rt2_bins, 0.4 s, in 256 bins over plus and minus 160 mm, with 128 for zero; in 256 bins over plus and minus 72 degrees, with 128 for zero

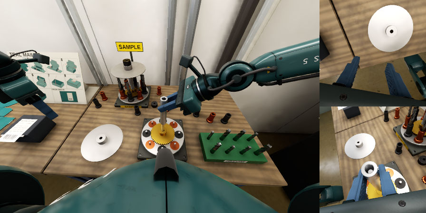R 363 2 230, 14 76 -64, 98 -19 0, 23. L 319 370 232, 0 0 -100, -50 -87 0, 50. Base. Camera 109 3 487, 69 3 -72, 4 -100 0

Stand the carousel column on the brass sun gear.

0 128 127 91 128 128 128 254 128 128 128 128 128 128 139 128 128 128
